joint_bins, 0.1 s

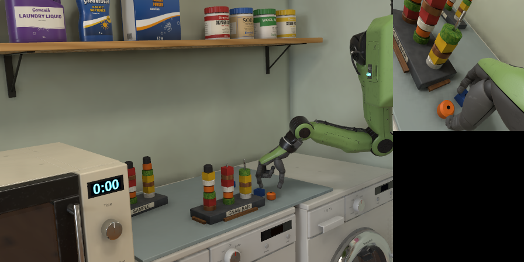R joints -18 17 127 -75 28, 380 -243 65, 0 0 -100, 95 -30 0, 30, tips 15 16 124, 15 78 126, 6 44 74, -10 41 66. Torso joints 824. Base. Camera 587 1205 508, 3 -99 -17, -100 -2 -5

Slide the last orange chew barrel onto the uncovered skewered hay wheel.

127 126 123 135 125 59 128 128 128 128 128 128 128 128 128 128 128 128 128 128 128 128
